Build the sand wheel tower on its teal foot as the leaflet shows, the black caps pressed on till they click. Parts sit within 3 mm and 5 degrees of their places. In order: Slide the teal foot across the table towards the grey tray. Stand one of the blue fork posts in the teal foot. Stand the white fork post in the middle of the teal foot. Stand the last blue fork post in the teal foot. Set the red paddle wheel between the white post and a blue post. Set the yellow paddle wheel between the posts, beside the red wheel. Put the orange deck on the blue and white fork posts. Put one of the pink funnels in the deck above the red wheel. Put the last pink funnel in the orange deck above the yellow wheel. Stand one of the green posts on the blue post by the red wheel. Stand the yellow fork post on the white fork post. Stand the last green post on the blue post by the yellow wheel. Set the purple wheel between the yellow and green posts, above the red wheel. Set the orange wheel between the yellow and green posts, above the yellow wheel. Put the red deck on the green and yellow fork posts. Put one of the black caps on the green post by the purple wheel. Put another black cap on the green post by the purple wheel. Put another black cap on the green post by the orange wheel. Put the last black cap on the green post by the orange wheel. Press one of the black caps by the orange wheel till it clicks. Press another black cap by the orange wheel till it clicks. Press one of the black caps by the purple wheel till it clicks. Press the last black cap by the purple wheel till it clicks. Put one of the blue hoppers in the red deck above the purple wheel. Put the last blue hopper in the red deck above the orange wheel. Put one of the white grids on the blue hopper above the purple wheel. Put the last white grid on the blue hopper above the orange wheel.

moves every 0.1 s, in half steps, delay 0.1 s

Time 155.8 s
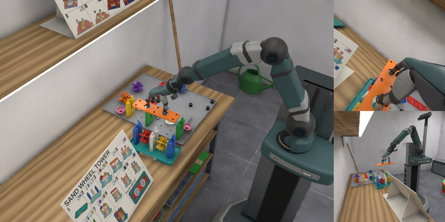C541 R498760553492599490411498546042t516507625i516583625m506545562e602661525

R494604518501502497500
R494596516
R494582511
R498562505
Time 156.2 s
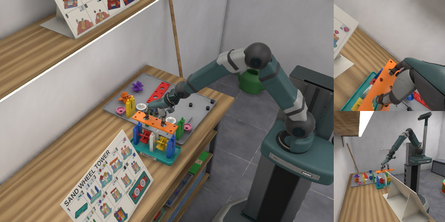C541 R497781557494599490411499546042t516507625i516583625m506545562e591670529

R501544502500500500500
R502524499
R500510500
hold
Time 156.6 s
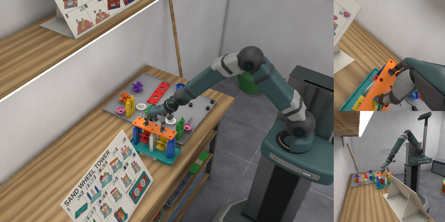C541 R497789557494599490411499546042t516507625i516583625m506545562e586675531

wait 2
R501502502
R499504503502498499500
R498504501
R500504500
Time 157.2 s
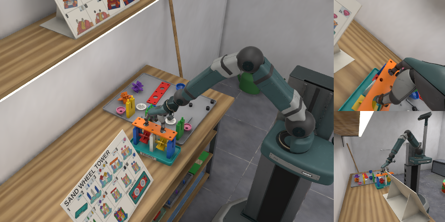C541 R497790557494599491411499546042t516507625i516583625m506545562e585675532

R500510500
R500514500
R500516500
R500518500
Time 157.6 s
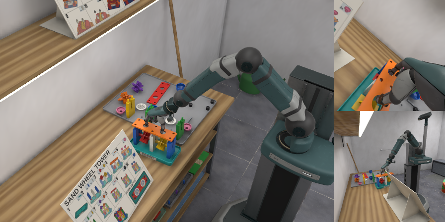C541 R496793557494599491411499546042t516507625i516583625m506545562e584677532

R500518500
R500516500
R500510500
hold
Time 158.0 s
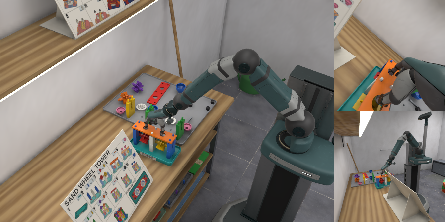C541 R496796557494599491411499546042t516507625i516583625m506545562e582679533

hold
Rt500513499i500487499
Rt500504500i500496500
Rt500499500i500501500
Rt500497500i500503500
Rt500495500i500505500
Rt500492500i500510500m500499505
Rt500495500i500508500m500498507
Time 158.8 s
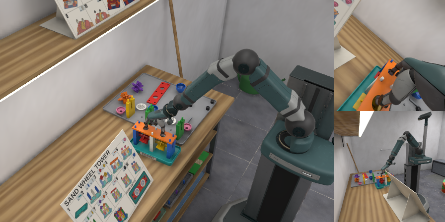C541 R496796557494599491411499546047t516504624i515586625m506545562e582679533

Rt500499500i500504500m500499508
R500496500m500500506
R500480500m500500505
R502462499
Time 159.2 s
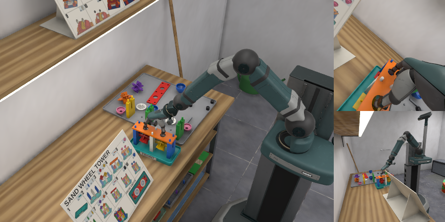C541 R496796557494599491411499546054t515500624i515594626m506543571e582679533

R505448502
R511446511500502500500
R529464529501504497500
R548486547503506497500
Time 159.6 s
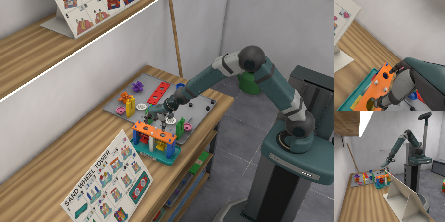C541 R498787558494599491411499546054t515500625i515594626m506543574e587673531

R564498560505508496500
R574500564505510496500
R581498564505510496500
R584500562505510496500
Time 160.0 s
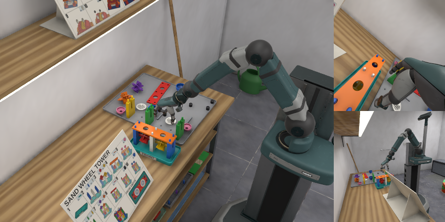C541 R512785571496600495415500552054t515500625i515594626m506543574e596668536

R587500559505510496500
R588500556505510496500
R588500550505510496500
R580500542505508496500
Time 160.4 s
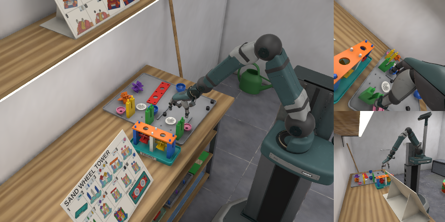C541 R528785581498600498418500557054t515500625i515594626m506543574e602665538

R563500532503506497500
R544500523503506497500
R525500513
hold
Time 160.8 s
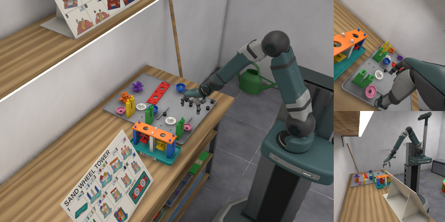C541 R541785588500600501421500562054t515500625i515594626m506543574e608662539

hold
hold
Rt500499500i500501500m500500501
Rt500497500i501504500m499501512
Rt500493500i504508500m498511533
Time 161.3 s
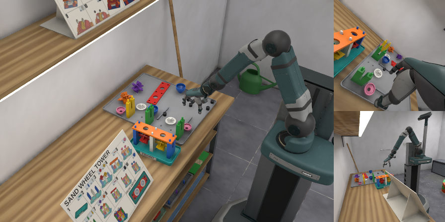C541 R543785589501600501422500562054t515500625i515594626m506543574e609662539

Rt500490499i505508499m498540547
Rt500491498i505507498m499559537
Rm500552518
Rm500524502
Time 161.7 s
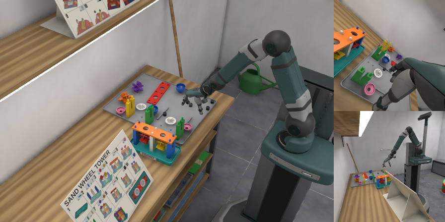C541 R543785589501600501422500562084t515490624i520601626m504577623e609662539

Rt500499500m500510499
hold
hold
hold
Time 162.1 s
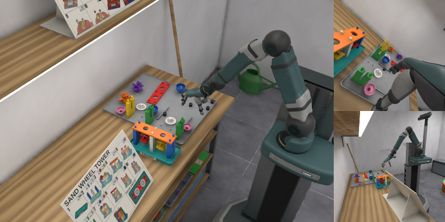C541 R543785589501600501422500562096t515487623i521601626m504606625e609662539

R497520503t500508501i500495500m500491500
R493546505t500512501i500491500m500488500
R487572510498502501500t500515501m500488500
R484588513t500513500i500496498m500488500
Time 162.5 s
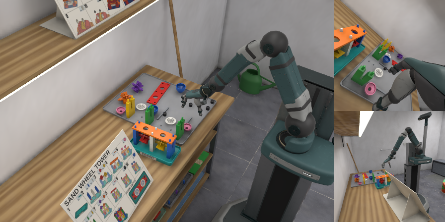C541 R542791590501600501422500562083t515497624i521593627m504597625e603667544

R488590512t500506500i500494499m500495500
R490582508501502502500t500504500i500497500m500495500
R493562505i500501500m500499500
R499544503t500506500i500499500m500498500
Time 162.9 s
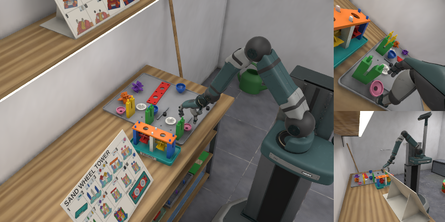C541 R539809592500600500423500563067t515506624i521588626m504588625e593679552

R500524500500500500500t500501500i500497500m500498500
R500510500t500505500
R500504500t500498500
hold
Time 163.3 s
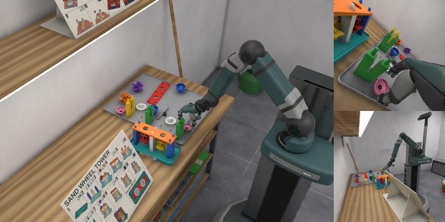C541 R539814592500600500423500563063t515509624i521587626m504587625e592681553

hold
hold
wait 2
R500512500
R500524500
